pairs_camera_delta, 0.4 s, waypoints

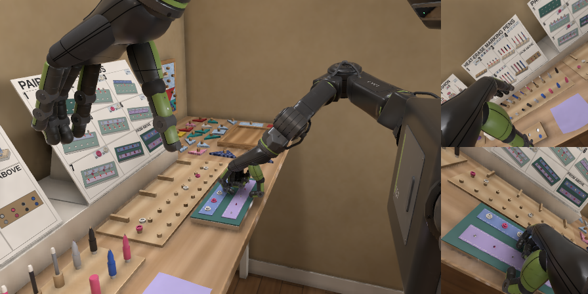R 53 127 869, -4 97 22, -94 -11 31, 23, tips 17 20 107, 17 73 108, 6 44 74, -10 41 66, -21 39 60. L -104 -13 352, 0 94 34, 94 11 -31, 96, tips 15 12 123, 21 -106 124, 4 -106 125, -13 -107 122, -28 -104 102. Base. Camera 435, 0 -94 -34

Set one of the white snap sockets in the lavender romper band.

R: position x=-5 y=-14 z=-6 rotation rx=+6.7 ry=+1.5 rz=-1.9 grip=-1 thumb thumb_x=+0 thumb_y=+0 thumb_z=+0 index index_x=-1 index_y=+0 index_z=+0 middle middle_x=+0 middle_y=+0 middle_z=+0 ring ring_x=+0 ring_y=+0 ring_z=+0 little little_x=+0 little_y=+0 little_z=+0 | L: position x=-1 y=+1 z=-1 rotation rx=+0.1 ry=+0.0 rz=-0.1 | base forward=+0 left=+0 turn_left=+0.0
